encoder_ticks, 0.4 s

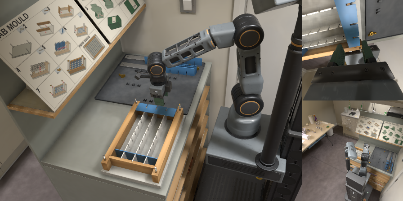R joints -20 0 115 -5 66 19, 397 103 159, 1 -9 -100, 5 -100 9, 47. Torso joints 439. Base. Camera 18 934 968, 34 -66 -67, -92 -37 -10
1825,2048,3358,1988,2802,2264,47,439,0,0,2048

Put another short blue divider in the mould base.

1680,2214,3157,1731,3028,2457,21,439,0,0,2048
